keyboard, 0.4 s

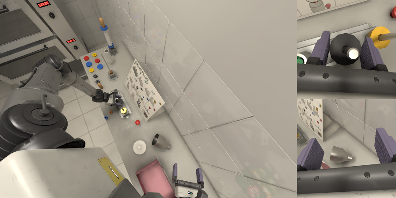R 174 616 -101, 16 35 92, 98 0 -18, 94. L -233 884 328, 68 73 5, 8 0 -100, 55. Base. Head 45 69. Camera 1011, 0 93 36, 100 0 0

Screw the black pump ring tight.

L> a1 s2 e28 x6
